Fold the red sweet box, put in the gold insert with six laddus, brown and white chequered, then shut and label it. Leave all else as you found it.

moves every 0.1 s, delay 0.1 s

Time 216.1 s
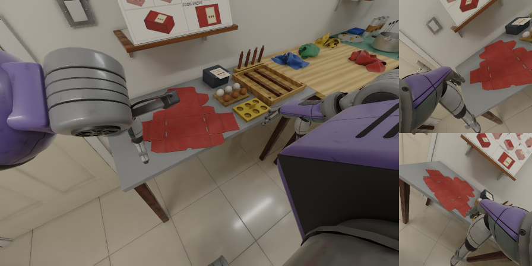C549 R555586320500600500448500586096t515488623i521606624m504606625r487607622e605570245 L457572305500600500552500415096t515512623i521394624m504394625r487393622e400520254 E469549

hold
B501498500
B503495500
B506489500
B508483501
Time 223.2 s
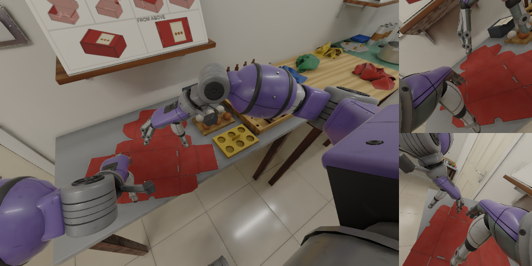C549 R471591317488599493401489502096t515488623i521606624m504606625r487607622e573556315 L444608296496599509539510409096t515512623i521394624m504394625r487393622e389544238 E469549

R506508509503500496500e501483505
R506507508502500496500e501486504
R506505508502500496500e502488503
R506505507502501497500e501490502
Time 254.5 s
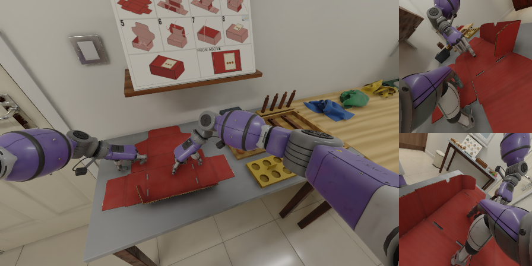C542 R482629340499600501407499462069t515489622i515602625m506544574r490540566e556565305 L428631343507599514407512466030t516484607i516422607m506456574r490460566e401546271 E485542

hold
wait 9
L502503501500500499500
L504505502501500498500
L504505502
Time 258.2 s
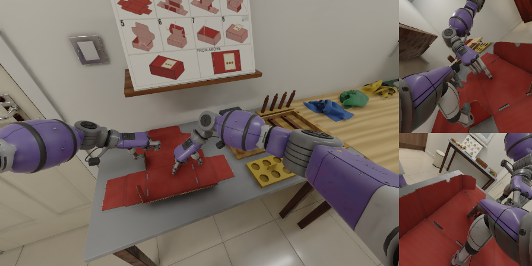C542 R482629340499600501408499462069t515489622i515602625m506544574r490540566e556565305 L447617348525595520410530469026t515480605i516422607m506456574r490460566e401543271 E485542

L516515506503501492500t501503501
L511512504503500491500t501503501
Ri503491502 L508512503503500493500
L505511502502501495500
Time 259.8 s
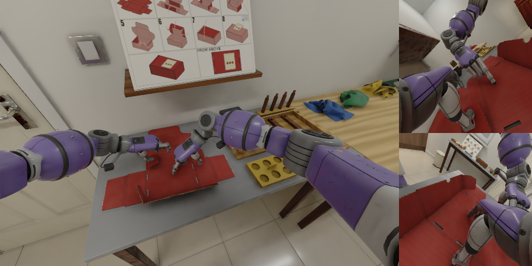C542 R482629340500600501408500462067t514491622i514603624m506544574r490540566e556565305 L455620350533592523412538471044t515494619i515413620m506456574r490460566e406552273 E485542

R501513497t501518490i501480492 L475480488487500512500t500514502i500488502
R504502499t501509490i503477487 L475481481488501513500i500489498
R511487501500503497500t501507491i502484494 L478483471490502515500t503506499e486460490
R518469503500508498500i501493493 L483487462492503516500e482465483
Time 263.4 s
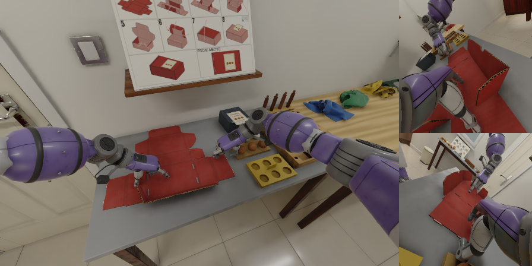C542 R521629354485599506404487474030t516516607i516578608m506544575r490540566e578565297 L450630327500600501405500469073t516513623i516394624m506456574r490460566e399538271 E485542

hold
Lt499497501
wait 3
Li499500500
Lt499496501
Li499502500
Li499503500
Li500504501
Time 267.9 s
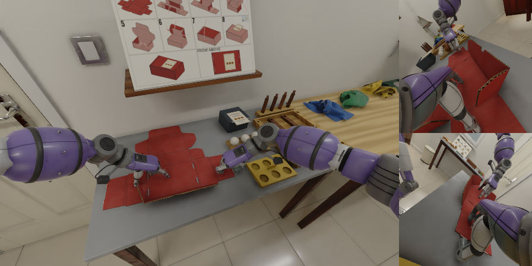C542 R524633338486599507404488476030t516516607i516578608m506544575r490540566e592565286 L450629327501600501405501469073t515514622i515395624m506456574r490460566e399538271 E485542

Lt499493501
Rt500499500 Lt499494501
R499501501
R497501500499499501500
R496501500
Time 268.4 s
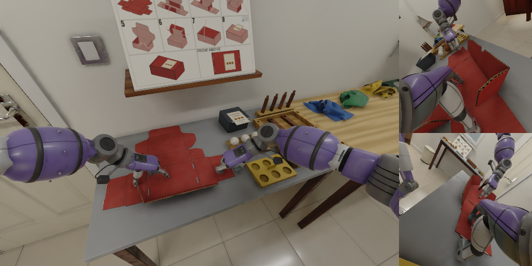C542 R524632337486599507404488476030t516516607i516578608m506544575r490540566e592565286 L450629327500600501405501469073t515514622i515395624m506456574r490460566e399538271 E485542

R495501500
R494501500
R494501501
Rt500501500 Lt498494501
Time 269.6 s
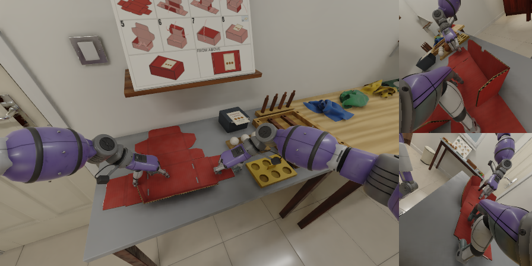C542 R522632337485599507404488475032t516514608i516578608m506544575r490540566e591566287 L450629327500600501405501469073t515514622i515395624m506456574r490460566e399538271 E485542

R493488499498499506500
R491486499498499505500
R488485498498499505500t498506497
R486485497498499506500
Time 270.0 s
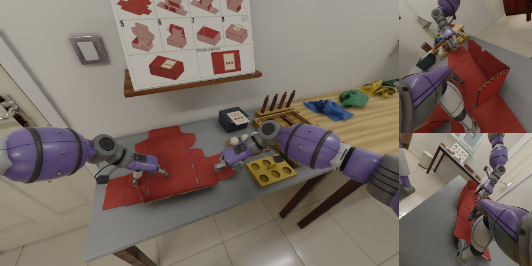C542 R521628337479598505405481475032t516514608i516578608m506544575r490540566e592565286 L450629327501600501405501469073t515514622i515396624m506456574r490460566e398538271 E485542

R484487496498499506500t498507496
R484490497498499505500
R492492499t499507497
R502496502499499500500
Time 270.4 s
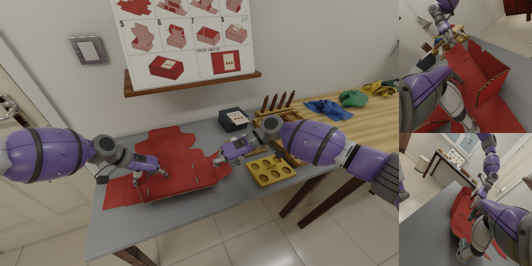C542 R518620336473596504406475475029t516517606i516578608m506544575r490540566e593564286 L450629327501600501405501469073t514514622i515396624m506456574r490460566e398538271 E485542

R513508506500499498500t500501499
R519518507501500497500t500496501
R512516505t501495502
R504507503t501495502 Lt499494501
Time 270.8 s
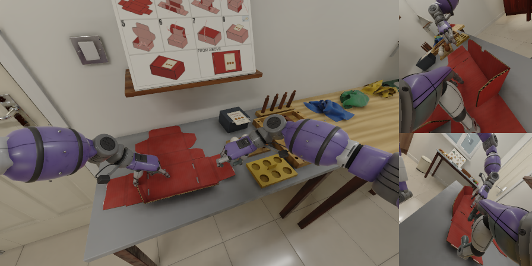C542 R523622337475597504406477474025t515521605i516578608m506544575r490540566e594564285 L451629327500600501405501469072t515513622i515396624m506456574r490460566e399537271 E485542

hold
hold
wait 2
R500502503
hold
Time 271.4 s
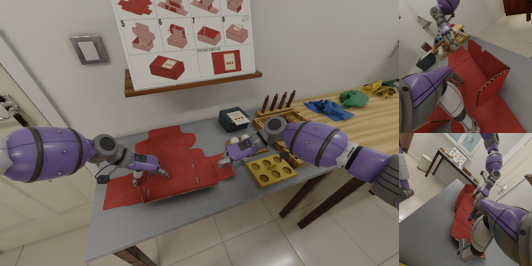C542 R524624337476597504406477474030t516516607i516578608m506544575r490540566e594564285 L450629327500600501405501469072t515513622i515396624m506456574r490460566e399537271 E485542

Lt499494502
hold
hold
Lt499494501
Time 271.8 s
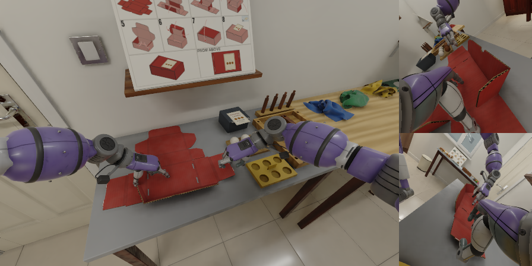C542 R524624337476597504406477474030t516516607i516578608m506544575r490540566e594565285 L451629327501600501405501469072t515514622i515396624m506456574r490460566e399538271 E485542

hold
R500506502500500498500e500497502
R499513502501501495500
R499518502501501494500
R499520502501500493500
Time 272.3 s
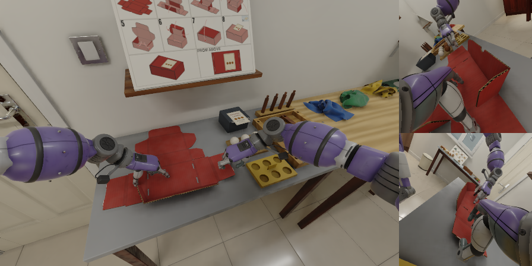C542 R524626338479598505405481475030t516516607i516578608m506544575r490540566e593564286 L451629327500600501405501469072t515513622i515396624m506456574r490460566e399537271 E485542

R498516502501500495500
R494508500501501497500
R493503499
R493502499500500500500
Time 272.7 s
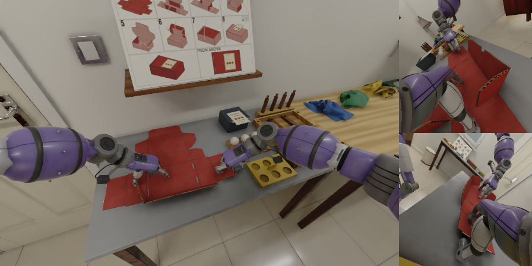C542 R523632337486599507404488475030t516516607i516578607m506544575r490540566e591566287 L451629327500600501405501469072t515513622i515396624m506456574r490460566e399537271 E485542

R494500500 Lt500494501
R496498501499499503500
R498495501498499506500
R500494501498499508500
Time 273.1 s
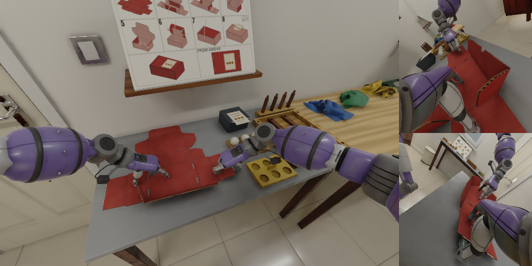C542 R521632337484599506404487475030t516516607i516578607m506544575r490540566e591566287 L450629327500600501405501469072t515513622i515396624m506456574r490460566e399537271 E485542

R500494501498499508500 Lt499494502
R499494501497499509500
R498492502497499509500
R497489501498499509500 Lt499494501
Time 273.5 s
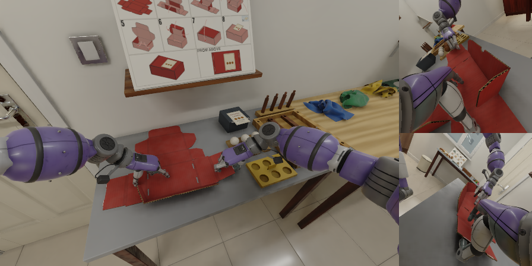C542 R520628336471596502408472474030t516516607i516578607m506544575r490540566e591568285 L451629327501600501405501469073t515514622i515396624m506456574r490460566e399538271 E485542

R496487500498499509500
R495487500497499510500
R492487500497499509500
R490488499498500506500
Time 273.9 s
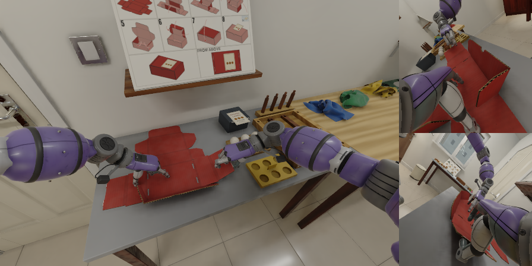C542 R518622336457590499413458474030t516516607i516578607m506544575r490540566e591569285 L450629327500600501405501469072t515513622i515396624m506456574r490460566e399537271 E485542

R488490498e501496501
R487492497e501495502
R485494497
R484496497500500499500
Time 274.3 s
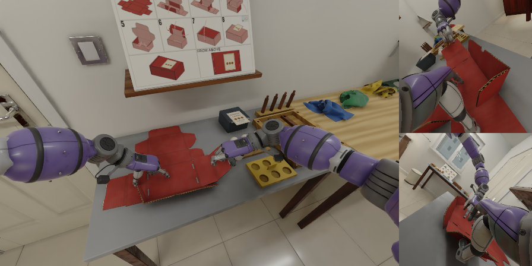C542 R513618335454589498414455475030t516516607i516578607m506544575r490540566e591568285 L450630327500600501405501469072t515513622i515396624m506456574r490460566e399538271 E485542

R490496500501500498500t499501500
R503497503501500498500
R510494502498503496500 Li499513503
R508487496493507493500
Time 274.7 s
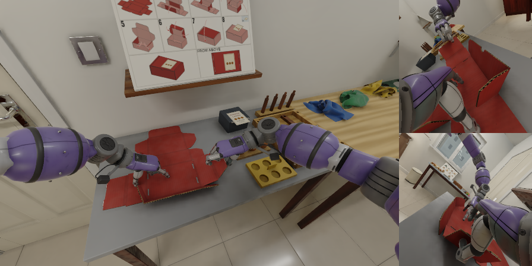C542 R511616334456590499413457474030t516516607i516578607m506544575r490540566e591567285 L451630327500600501405501469072t515513622i515396624m506456574r490460566e399538271 E485542

R503486489492512492500t500501499
R501492485495515494500
R499497482497517496500
R495500481499518496500 Li500513503
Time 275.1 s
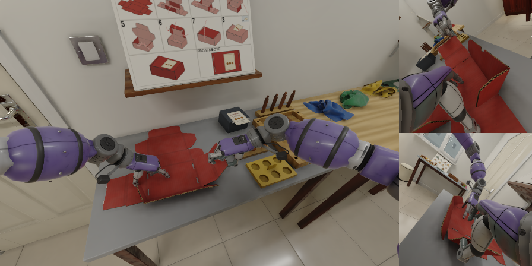C542 R513611329465594498407465492029t515516607i516578607m506544575r490540566e599561281 L451630327500600501405501470072t515513622i515396624m506456574r490460566e399538271 E485542

R487502481500517496500
R476505481499514497500t500499500 Lt500494501
R473504485499510498500e496499507
R482502492e496499507
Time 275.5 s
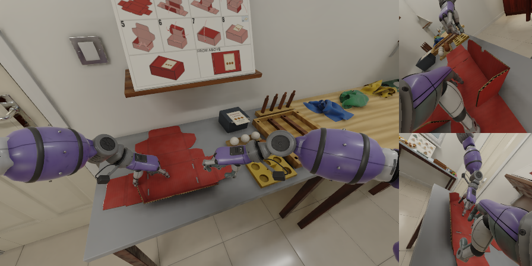C542 R508612321471596505406471516029t515517607i516578607m506544575r490540566e604556277 L450630327500600501405501469072t515513622i515396624m506456574r490460566e399538271 E485542

R494501499500502500500
Lt500495501
hold
R500501502
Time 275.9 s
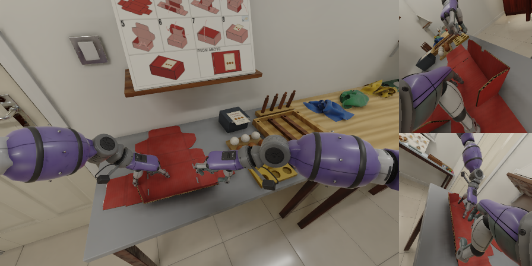C542 R503612318472596506406471521029t515516607i516578607m506544575r490540566e603555279 L450629327500600501405501470072t515513622i515396624m506456574r490460566e399537271 E485542

hold
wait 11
R498504495500501501500
R497509490500502501500
R499520493501502503500
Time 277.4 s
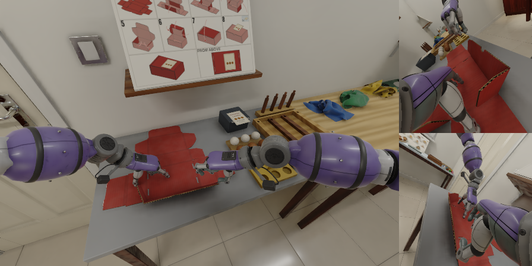C542 R503612317471596506407471521029t515516607i516578607m506544575r490540566e603555279 L451629327500600501405501470072t515513622i515396624m506456574r490460566e399537271 E485542

R499528500501500505500
R496521507
R492509514500498501500
R490501522500497500500
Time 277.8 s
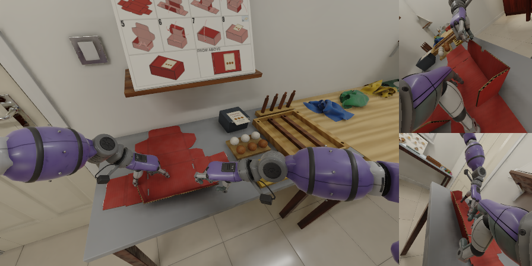C542 R502621316467594507408466522029t515516607i516578607m506544575r490540566e602559278 L450629327500600501405501470072t515513622i515396624m506456574r490460566e399538271 E485542

R489498527500496500500
R486498526500494500500
R481499522500493500500
R477499515500492500500
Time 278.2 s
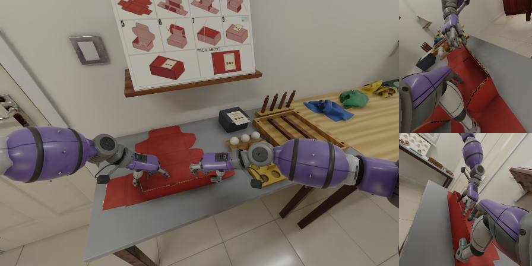C542 R497620325466594505407466516030t516516607i516578607m506544575r490540566e596564283 L450629327500600501405501470072t515513622i515396624m506456574r490460566e399538271 E485542

R475498508500492500500
R474499500500491500500
R474500494500491500500e481505513
R477502488500491500500e484503510
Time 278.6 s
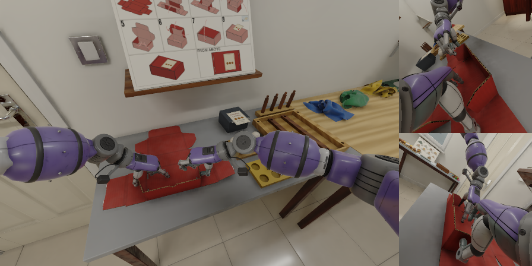C542 R487619328466594501406465504030t516515607i516578607m506544575r490540566e586569289 L450629327500600501405501470072t515513622i515396624m506456574r490460566e399537271 E485542

R481504482500491500500
R486504479500492500500
R491503484500493500500t501500500
R498497507499494500500
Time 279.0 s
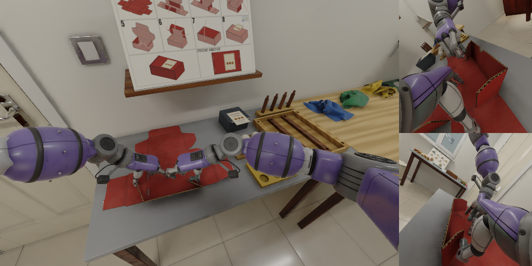C542 R479620320466594497407465491030t515516607i516578607m506544575r490540566e581570292 L451629327500600501405501470072t515513622i515396624m506456574r490460566e399538271 E485542

R505491530499495499500
R507480539500497497500
R508472537501499496500
R512478540501499496500
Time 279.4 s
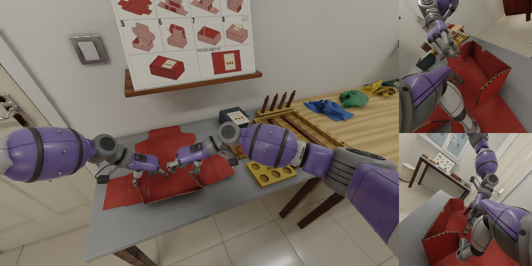C542 R480614330468595495407468484030t516516607i516578607m506544575r490540566e575567297 L450629327500600501405501470072t515513622i515396624m506456574r490460566e399537271 E485542

R517489545500499496500
R519495548500499496500e480487516
R519498549501499496500
R518508543503499495500
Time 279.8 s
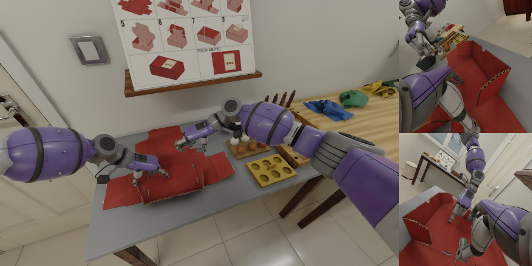C542 R487609346473596494406472483030t516516607i516578607m506544575r490540566e570563302 L450629327500600501405501469072t515513622i515396624m506456574r490460566e399537271 E485542

R516519536505500494500
R513534524508501492500
R509544513510502491500
R504541506507502494500
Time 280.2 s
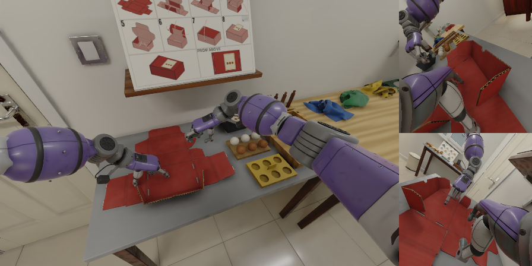C542 R495618362482598503403483480030t516516607i516578607m506544575r490540566e559563305 L451629327500600501405501469072t515513622i515396624m506456574r490460566e399537271 E485542

R501532503
R499522501
R499515501
R499507501
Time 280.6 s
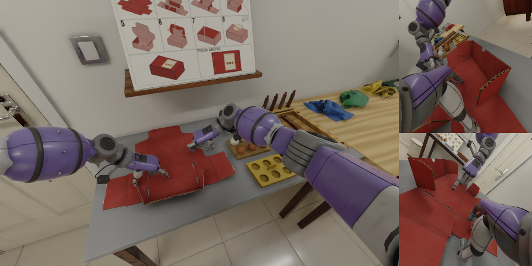C542 R496630362486599507403487481030t516516607i516578607m506544575r490540566e556566304 L451629327500600501405501470072t515513622i515396624m506456574r490460566e399537271 E485542

hold
hold
hold
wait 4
R497504501500499501500
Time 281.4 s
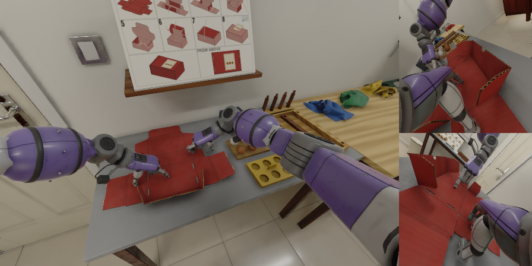C542 R495631362486599507403488481030t516516607i516578607m506544575r490540566e556567304 L450629327500600501405501470072t515513622i515396624m506456574r490460566e399537271 E485542

R495506501
R494505500500500501500
R495502500
R495502500
